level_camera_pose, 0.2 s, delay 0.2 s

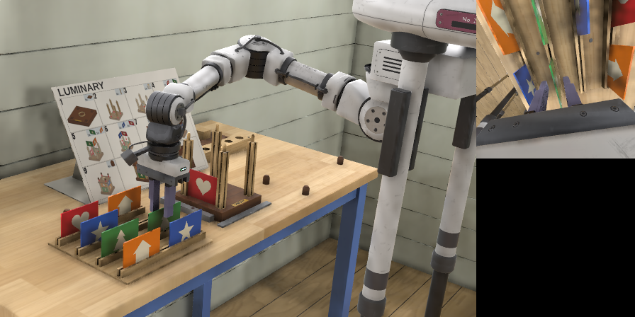R -123 592 1324, 0 100 0, -80 0 61, 30. Base. Camera 1509, 2 33 94, 100 -7 0
R469648581500600500420500561030 B500500500

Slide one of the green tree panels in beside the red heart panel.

R469650581499600500421500561030
